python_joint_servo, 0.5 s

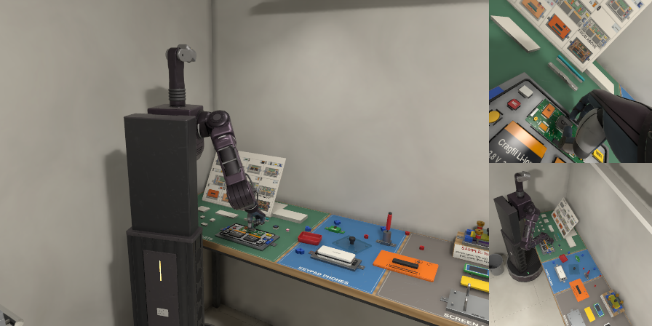R joints -50 26 5 127 1 -51 40, 195 -275 14, -11 3 -99, 94 -33 -11, 6, tips 14 26 90, 15 53 91, 5 36 62, -8 34 55, -18 33 50. Torso joints 789. Base. Camera -1351 -612 754, 94 23 -27, 24 -97 1
arm.servo_j([-0.873, 0.446, 0.092, 2.214, 0.013, -0.888, 0.700])
arm.gripper.move(0.006)
arm.move_thumb(0.014, 0.026, 0.090)
arm.move_index(0.015, 0.053, 0.091)
arm.move_middle(0.005, 0.036, 0.062)
arm.move_ring(-0.008, 0.034, 0.055)
arm.move_little(-0.018, 0.033, 0.050)
torso.move(0.789)
base.move(0.000, 0.000, 0.000)

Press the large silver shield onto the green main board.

arm.servo_j([-0.872, 0.451, 0.091, 2.214, 0.025, -0.896, 0.699])
arm.gripper.move(0.000)
arm.move_thumb(0.014, 0.029, 0.091)
arm.move_index(0.015, 0.047, 0.091)
